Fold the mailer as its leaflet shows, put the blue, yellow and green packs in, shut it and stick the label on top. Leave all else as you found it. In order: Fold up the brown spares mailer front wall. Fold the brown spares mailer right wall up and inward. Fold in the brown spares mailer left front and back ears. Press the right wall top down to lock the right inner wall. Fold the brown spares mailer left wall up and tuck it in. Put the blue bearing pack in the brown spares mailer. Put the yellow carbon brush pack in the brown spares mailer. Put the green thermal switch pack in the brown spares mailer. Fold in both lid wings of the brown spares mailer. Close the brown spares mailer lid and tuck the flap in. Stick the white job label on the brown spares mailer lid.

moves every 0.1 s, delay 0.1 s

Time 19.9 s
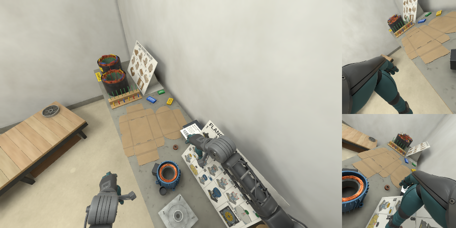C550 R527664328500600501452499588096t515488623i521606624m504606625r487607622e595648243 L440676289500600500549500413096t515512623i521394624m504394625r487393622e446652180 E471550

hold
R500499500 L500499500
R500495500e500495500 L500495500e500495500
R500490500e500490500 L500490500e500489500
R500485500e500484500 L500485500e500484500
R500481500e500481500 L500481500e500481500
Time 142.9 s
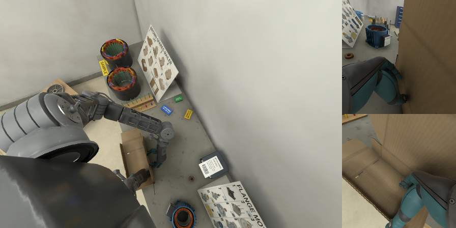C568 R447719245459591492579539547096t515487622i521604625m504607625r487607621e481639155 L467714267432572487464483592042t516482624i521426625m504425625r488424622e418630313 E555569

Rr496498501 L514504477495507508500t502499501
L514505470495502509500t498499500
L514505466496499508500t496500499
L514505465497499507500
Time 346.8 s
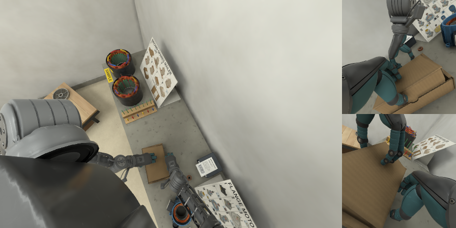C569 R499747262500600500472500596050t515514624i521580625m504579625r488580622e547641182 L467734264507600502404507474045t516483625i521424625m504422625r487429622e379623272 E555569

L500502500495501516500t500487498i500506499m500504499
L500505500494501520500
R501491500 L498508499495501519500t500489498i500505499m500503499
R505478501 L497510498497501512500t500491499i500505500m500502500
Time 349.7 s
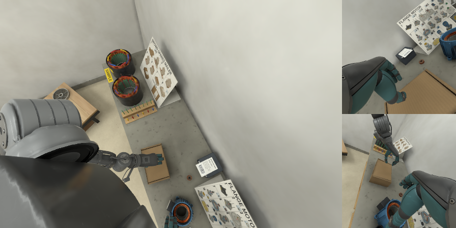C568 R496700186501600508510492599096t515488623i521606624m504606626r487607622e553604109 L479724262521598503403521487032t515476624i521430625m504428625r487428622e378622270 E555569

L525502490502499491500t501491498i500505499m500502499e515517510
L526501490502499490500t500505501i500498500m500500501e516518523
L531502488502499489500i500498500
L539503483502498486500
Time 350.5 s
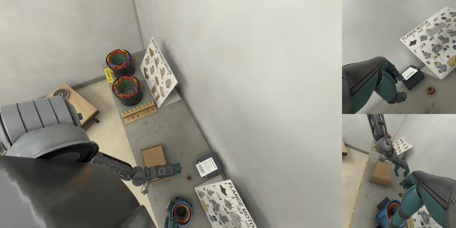C568 R496700186501600508510491599096t515488623i521606624m504606626r487607622e553605109 L509727250553584511417554485033t515477624i521430625m504429626r487429622e399640273 E555569

L546512487502498488500
L544520492501499492500
L538524497500499496500
L530523501500500499500
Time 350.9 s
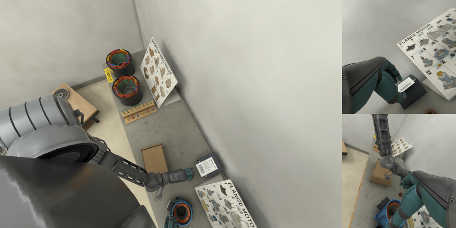C569 R496700186501600508510492599096t515488623i521606624m504606626r487607622e553605109 L528733246565574514427567484033t515477624i521430625m504429626r487429622e422649269 E555569

L517517501
L506508501
hold
hold
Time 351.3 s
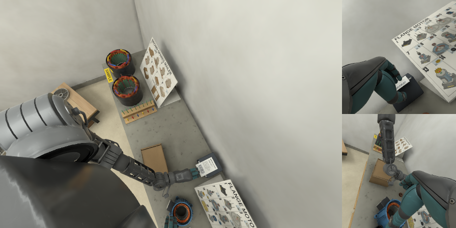C568 R496700186501600508510491599096t515488623i521606624m504606626r487607622e553605109 L534738246566574514428567484033t515477624i521430625m504429626r487429622e436651267 E555569

L501501501
L506502504
L512503507
L516503509e514501499
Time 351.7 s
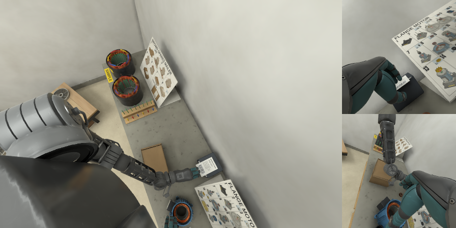C569 R496700186501600508510491599096t515488623i521606624m504606626r487607622e553605109 L536738247565574514427567484033t515477624i521430625m504429626r487429622e436651267 E555569

L517504510e515500499
L516504510
L515503509
L509502506
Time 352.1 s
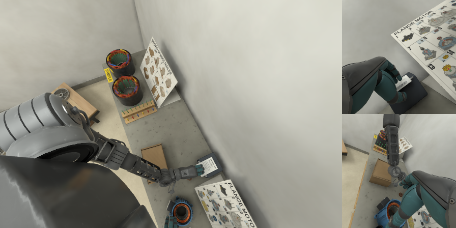C568 R496700186501600508510491599096t515488623i521606624m504606626r487607622e553604109 L543740251566574514427567484033t515477624i521430625m504429626r487429622e443651267 E555569

hold
hold
Lt500495500i500504500m500506499r500505500
hold
Li500504500m500505500r500505500
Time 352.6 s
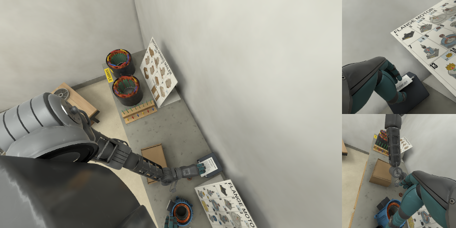C568 R496700186501600508510491599096t515488623i521606624m504606626r487607622e553604109 L544740252565574514427567484031t515476624i521430625m504430625r487430622e445651267 E555569

Lt500496500i500504500m500504500r500505500
Li500504500m500504500r500505500
Lt500496500i500504500m500505500r500505500
Lt499496500i500504500m500504500r500505500
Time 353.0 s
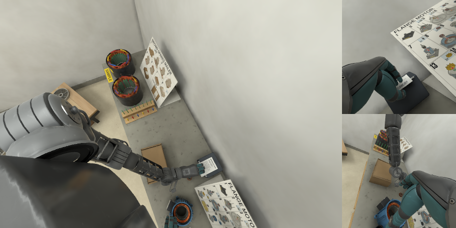C568 R496700186501600508510491599096t515488623i521606624m504606626r487607622e553604109 L544740252565574514427567484019t516470624i521436625m504437625r487437622e445651267 E555569

Li500504500m500505500r500505500
Lt500496500i500505500m500505500r500505500
Lt500496500i500505500m500505500r500505500
Lt500496500i500505500m499500500r500505500
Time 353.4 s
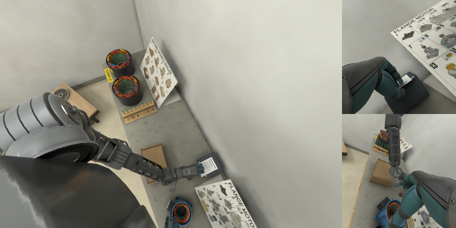C568 R496700186501600508510491599096t515488623i521606624m504606626r487607622e553604109 L544740252565574514427567484009t515466624i521441625m504443625r487443622e445651267 E555569

Lt500499500i500505500r500504500
Lt500498499i500503500m500502499r500504500
Lt501494498i500503498m501503499
Lt501490497i500503498m501503499r500501499
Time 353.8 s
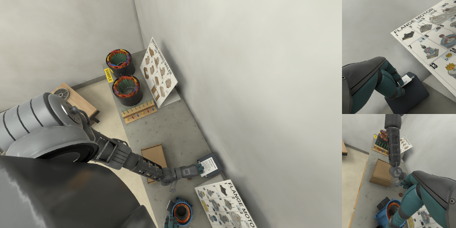C568 R496700186501600508510491599096t515488623i521606624m504606626r487607622e553604109 L544740252565574514427567484008t515467625i521445626m504443625r487448622e445651267 E555569

Lr500502499
hold
Lm500503499r501502499
Li500503499
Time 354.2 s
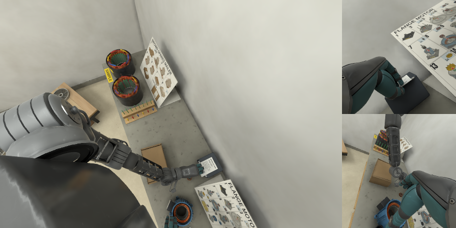C568 R496700186501600508510491599096t515488623i521606624m504606626r487607622e553604109 L544740252566574514428567484004t515464624i521445625m504444625r487449622e445651267 E555569

L499500499t501492498i500504499
L493496497t501491498
L486492494i499506498m500504499
L479489491t501493498i499509497m500504499
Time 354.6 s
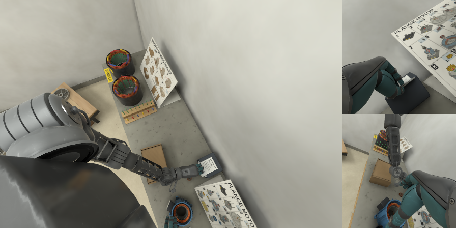C568 R497700186501600509510491599096t515488623i521606624m504606626r487607622e553605109 L544739252566574514428567484001t515460623i521445625m504445625r488449621e443651267 E555569

L476484491t501493498
L476474494
L472466495m500503499
L468463497e447487503
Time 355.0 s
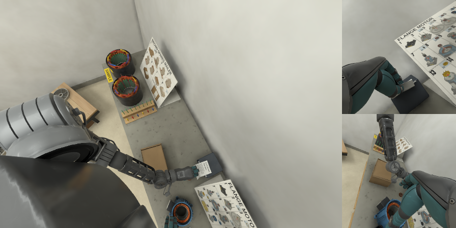C568 R496700186501600508510491599096t515488623i521606624m504606626r487607622e553604109 L535732248565575514427567484000t515459623i521448625m504447625r488450621e429650269 E555569

L466465499t501493498e450484504
L460472503499501499500e454483511
L455481506499502499500e459482519
L452489509498502498500e465481523
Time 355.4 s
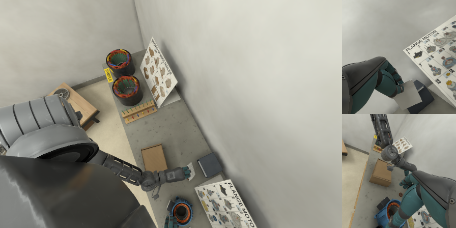C569 R496700186501600508510491599096t515488623i521606624m504606626r487607622e553605109 L520718248565575513427566485000t515459624i521448625m504447625r488450621e408644272 E555569

L451494509498502498500
L451496510498503498500
L450497511498503499500
L450497511497502499500t500492497m500504498
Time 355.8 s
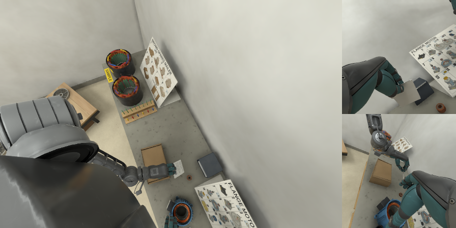C569 R496700186501600509510491599096t515488623i521606624m504606626r487607622e553604109 L500714251567574508428567485000t515459624i521448625m504447625r488450621e395636282 E555569

L451497510497502499500
L455497509498502499500
L462497508499502499500
L476498504
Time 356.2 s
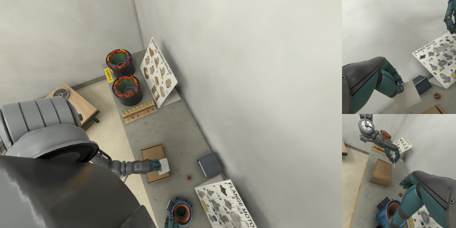C568 R496700186501600509510491599096t515488623i521606624m504606626r487607622e553604109 L480713256568573503428568485000t515459623i521448625m504447625r488450621e387628292 E555569

L491500502499501500500e496496501
hold
L501500500500500500500
L502501501
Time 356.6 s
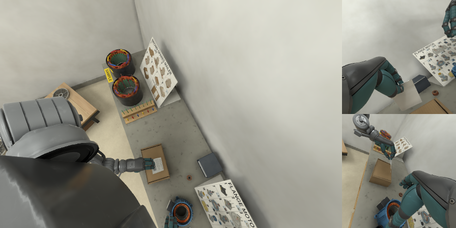C568 R496700186501600508510491599096t515488623i521606624m504606626r487607622e553604109 L474712257568573501428568486000t515459623i521448625m504447625r488450621e385625294 E555569

L510507503
L516514505
L508519502
L492522498
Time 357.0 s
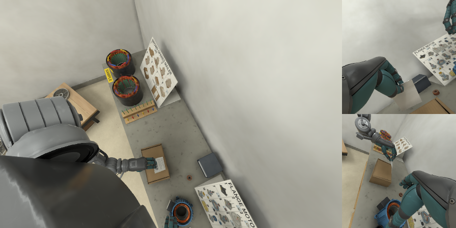C568 R496700186501600508510491599096t515488623i521606624m504606626r487607622e553604109 L478715258568573502428568485000t515459623i521448625m504447625r488450621e387627293 E555569

L480523494
L479523493
L480522493
L482521495
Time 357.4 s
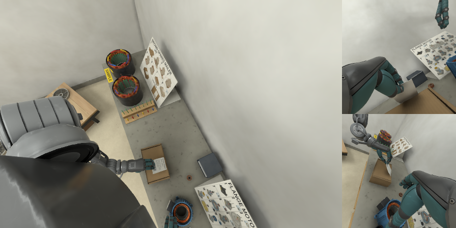C568 R496700186501600508510492599096t515488623i521606624m504606626r487607622e553604109 L472724256569573502428568485000t515459623i521448625m504447625r488450621e391631289 E555569

L486520496
L490518497
L495510498
hold
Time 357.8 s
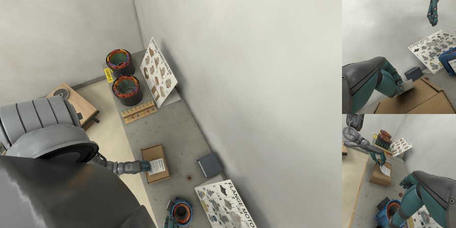C568 R496700186501600508510492599096t515488623i521606624m504606626r487607622e553604109 L466732255569573502428568485000t515459623i521448625m504447625r488450621e394635285 E555569

hold
hold
L502504501t500493498i500507498
L503507502500499500500
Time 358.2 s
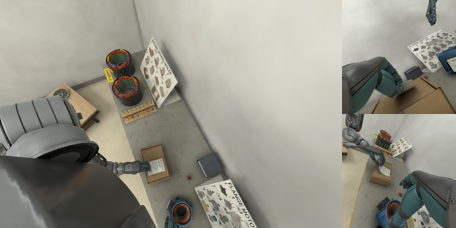C568 R496700186501600508510491599096t515488623i521606624m504606626r487607622e553604109 L466733255568573502428568485000t515459623i521448625m504447625r488450621e395636285 E555569

L502509501
L499509499
L498507499
hold
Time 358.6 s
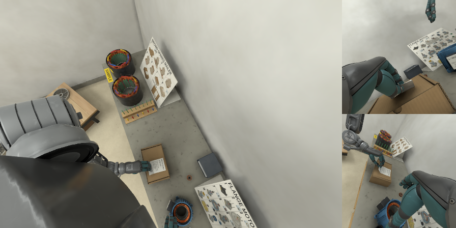C568 R496700186501600508510492599096t515488623i521606624m504606626r487607622e553604109 L466737255568573502428568485000t515460624i521449625m504448625r488450621e398638283 E555569

hold
L501500500
Lt500493498i499505498
L502501500500500502500t500498499i500502499m500501499
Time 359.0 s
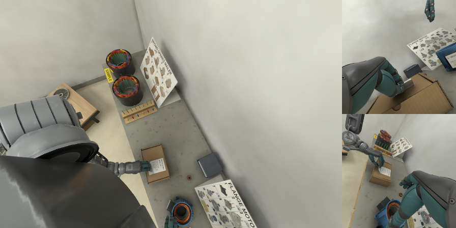C568 R496700186501600508510491599096t515488623i521606624m504606626r487607622e553604109 L466737255568573502428568485000t515460624i521449625m504448625r488450621e398638282 E555569

L503502500500500503500t500501500i500499500m500499500r500499500
L504501501500500504500t500503500i500497500m500496500r500496500
L505499501499500505500t500501500i500499500m500499500r500499500
L505498501499499508500t500503500i500497500m500497500r500497500
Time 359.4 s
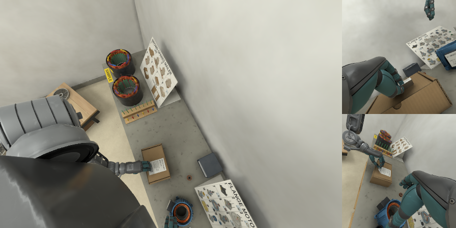C568 R496700186501600508510491599096t515488623i521606624m504606626r487607622e553604109 L466738255566575502426565485000t515461624i521448625m504446625r488449621e397638283 E555569

L505498501499499510500t500507500i500492500m500494500r500492500
L506498501499499512500t500515500i500487500m500488500r500489500
L506499502499499515500t501511500i500493500m500494500r500492501
L507500502499499517500t500515500i500491501m500491501r500490501
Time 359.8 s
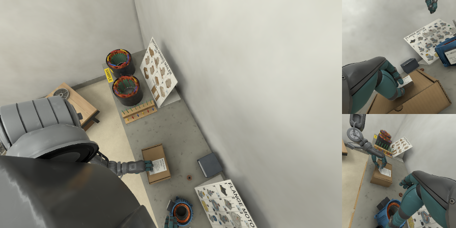C569 R496700186501600509510491599096t515488623i521606624m504606626r487607622e553604109 L468737255555584502418554483014t515468624i521440625m504439625r488441621e393634286 E555569

L507500502499499519500t500512500i500493501m500494501r500491500
L507501502498499519500t500512499i500492500m500492500r500491500
L506501501498499519500t499509500i500494500m500494500r500493500
L505502501498499517500t499506500
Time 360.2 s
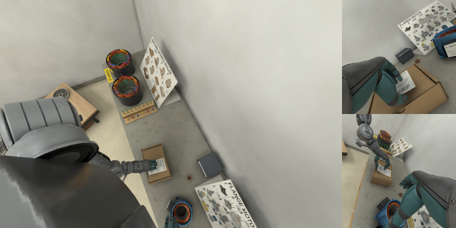C568 R496700186501600508510491599096t515488623i521606624m504606626r487607622e553604109 L470738256532595501407531481039t516484624i521430626m504430625r488429621e387629284 E555569

L504502500499499514500t499503500
L503502501499499513500t500498500e498499475
L504502501499500513500t500493501
L504503501499500514500t500492501
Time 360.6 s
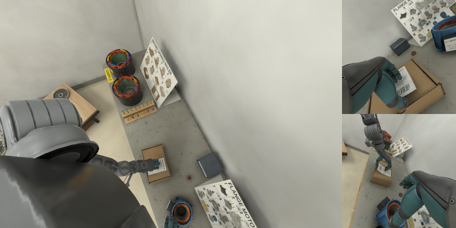C568 R496700186501600508510492599096t515488623i521606624m504606626r487607622e553604109 L471739256511599499403510479047t515489624i521426626m504426625r488425622e384628271 E555569

L503504500499500513500
L501503499499500512500t500501500i500496500m500496500r500497500
L498502499499500508500t500502500
L496502499m500498500
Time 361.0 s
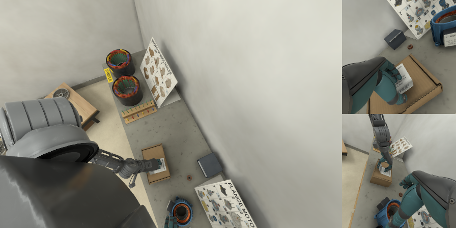C568 R496700186501600509510491599096t515488623i521606624m504606626r487607622e553604109 L472740256493600498403493478041t515482625i521426625m504425625r488425622e388631279 E555569

L495502499t500503500i500493500m500496500r500496500
L494502499t500502500r500498500
L494502499t500506500i500490500m500494500r500494500
L495502499t500502500i500494500m500498500r500498500
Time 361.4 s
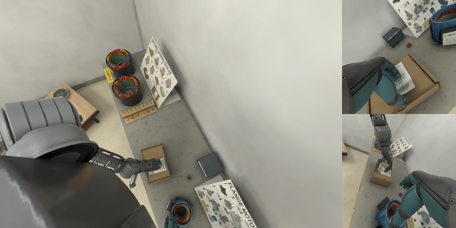C568 R496700186501600508510491599096t515488623i521606624m504606626r487607622e553605109 L471739256491600498403490478050t515485624i521420625m504420625r488420622e388631280 E555569

L495502499t500507500i500490500m501493500r500494500
L496502499t500502500i500493500m501496500r500498500
L496502499t500507500i500488499m501490500r500493500
L496502499i500489499m500491500
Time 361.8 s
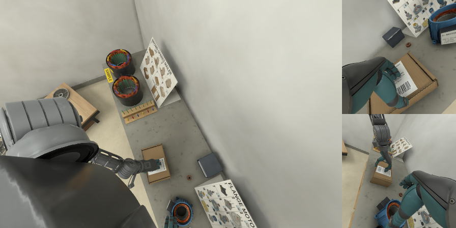C568 R496700186501600508510491599096t515488623i521606624m504606626r487607622e553604109 L469739256491600497403490478061t515491625i521414625m504415625r488415622e387630280 E555569

Li500490499m500492500
hold
Li500499500
Li500501501
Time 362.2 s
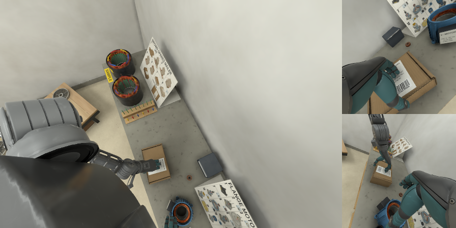C568 R496700186501600508510491599096t515488623i521606624m504606626r487607622e553604109 L468739255490600498403490478074t515495625i521403624m504410625r488410622e386630279 E555569

Li500503501
L500496500500498502500i500504501m500497501
L500489499499495504500i500505500
L482488497499495504500i500505500m500502501
L457494495m500504500
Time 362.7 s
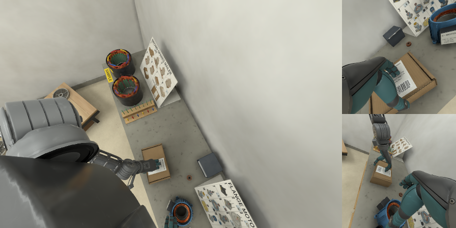C568 R496700186501600508510491599096t515488623i521606624m504606626r487607622e553604109 L468737255488599497404488475074t515496625i521407625m504406625r488410622e386629279 E555569

L454505495
L477513498
L499513500m500501500
hold
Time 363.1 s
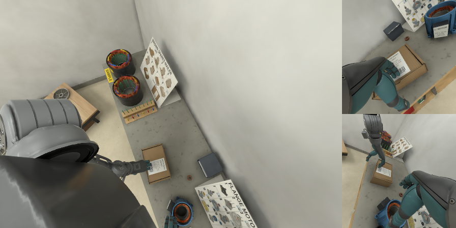C568 R496700186501600508510491599096t515488623i521606624m504606626r487607622e553604109 L455738254487599496405486474070t515496625i521410625m504410625r488410622e379623277 E555569

L499496500
L499489499
L503488489
L507494475
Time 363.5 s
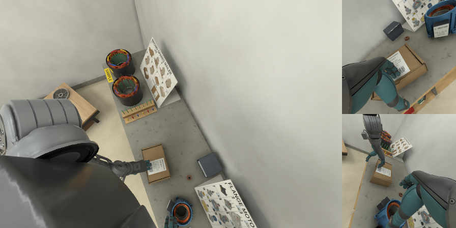C569 R496700186501600508510491599096t515488623i521606624m504606626r487607622e553604109 L455737254487599496405486473070t515496625i521411625m504410625r488410622e379623277 E555569

L508504474
L504513486
L501513499
hold
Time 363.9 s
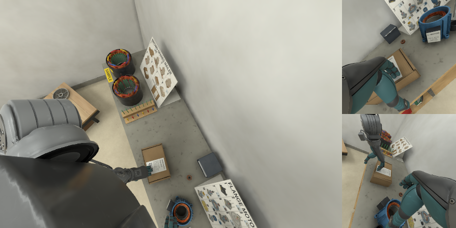C569 R496700186501600508510492599096t515488623i521606624m504606626r487607622e553604109 L457738246486599496405486473070t515496625i521411625m504410625r488410622e381625270 E555569

L500496500
L500489500e496496507
L515488505e502503511
L534493511e514514511
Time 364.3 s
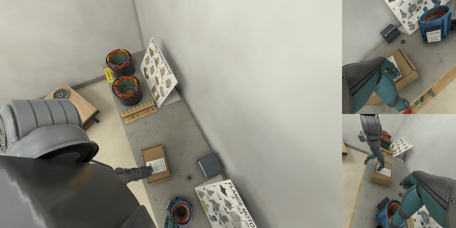C569 R496700186501600508510491599096t515488623i521606624m504606626r487607622e553605109 L457737246487599496405486473070t515496625i521411625m504411625r488410622e381625271 E555569

L536503510e519518506
L519511504e514513500
L502513500e507506498
hold
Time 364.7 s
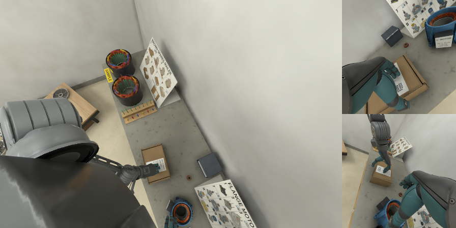C568 R496700186501600508510491599096t515488623i521606624m504606626r487607622e553605109 L468738249486599496405486473070t515496625i521411625m504411625r488410622e386630273 E555569

L499497500
L499490500
L514489504
L534494510
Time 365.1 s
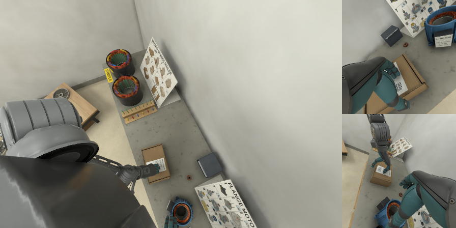C569 R496700186501600508510491599096t515488623i521606624m504606626r487607622e553605109 L468737249487599496405486473070t515496625i521411625m504411625r488410622e386630273 E555569

L536503510
L518510505
L501511500
hold
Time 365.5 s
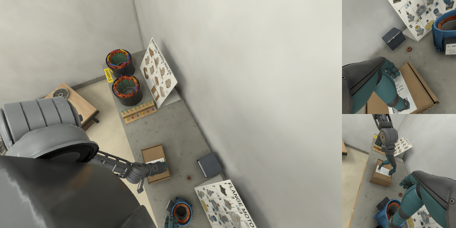C568 R496700186501600508510491599096t515488623i521606624m504606626r487607622e553605109 L479738252486599496405486473070t515496625i521411625m504411625r488410622e392635275 E555569

L499498500
L499491501
L496490511
L492494526
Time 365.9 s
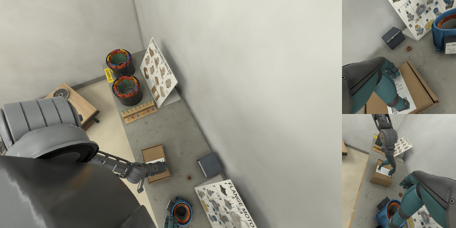C569 R496700186501600508510491599096t515488623i521606624m504606626r487607622e553605109 L479737252487599496405486473070t515496625i521411625m504411625r488410622e392635275 E555569

L492504526e497496521
L497511513
L500511501
hold
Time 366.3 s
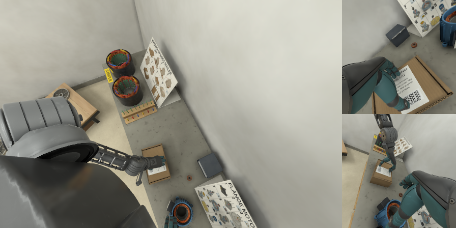C568 R496700186501600509510491599096t515488623i521606624m504606626r487607622e553605109 L476738260487599497405486473070t515496625i521411625m504411625r488410622e391633281 E555569

L499498500m500499500
L498491499
L485490496
L465495490
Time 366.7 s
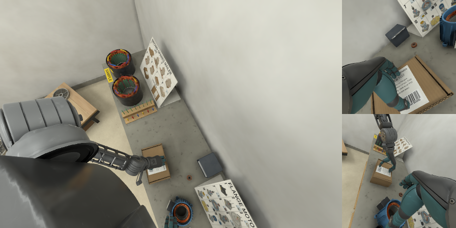C569 R496700186501600508510491599096t515488623i521606624m504606626r487607622e553604109 L476737260487599496405486473070t515496625i521411625m504411625r488410622e390633281 E555569

L465504490
L482512495
L499512500
hold
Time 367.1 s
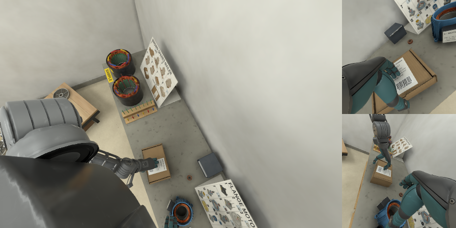C569 R496700186501600508510491599096t515488623i521606624m504606626r487607622e553604109 L465738257487599496405486473070t515496625i521411625m504411625r488410622e384628278 E555569

L499497500
L500490500
L500489500
L500494500
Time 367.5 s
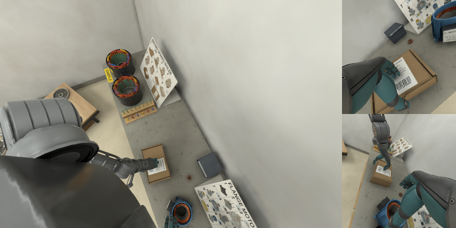C569 R496700186501600508510491599096t515488623i521606624m504606626r487607622e553605109 L466737257487599496405486473070t515496625i521411625m504411625r488410622e384628278 E555569

hold
hold
L498495512500504498500t500509500i500491500m500492500r500491500
L495490525500508496500t500516499i500483499m500483500r500486500
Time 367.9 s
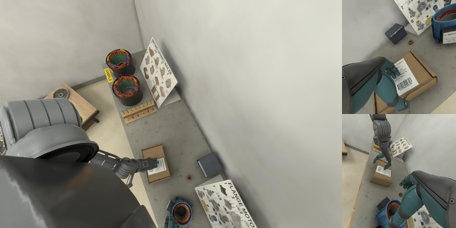C568 R496700186501600508510491599096t515488623i521606624m504606626r487607622e553604109 L466736257487599496405486473070t515496625i521411625m504411625r488410622e384627279 E555569

L493486536500511495500t500515498e493481545
L493485537500513494500r500493500e495478548
L493485538500513494500r500495500
L492485539500513494500r500497500
